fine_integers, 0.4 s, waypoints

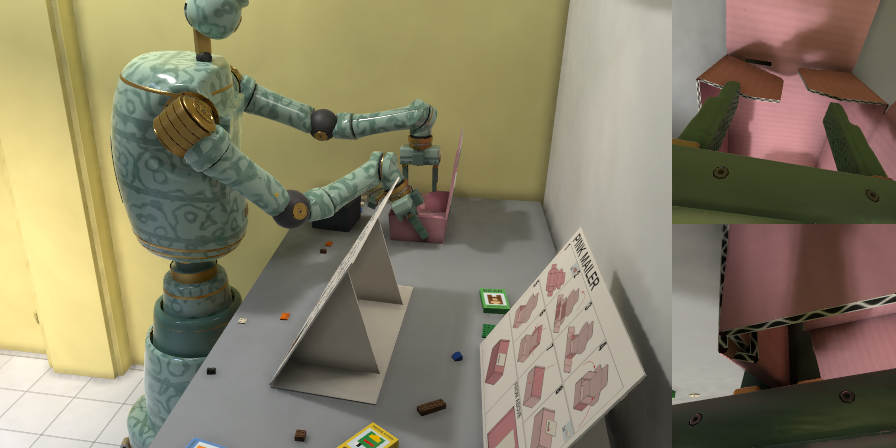R 618 -14 828, 52 -11 -84, 22 98 0, 9. L 634 188 884, 3 -2 -100, 96 -28 4, 71. Base. Camera 368 -1505 1495, 1 92 -39, 100 -2 -1
61773,-1356,82762,2826,25624,-792,895,63418,18768,88417,24832,18645,256,7081,0,0,0

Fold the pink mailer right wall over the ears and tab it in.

61788,-1486,80829,2808,25705,-873,2395,63477,18910,87541,24745,18632,310,7154,5,5,-1
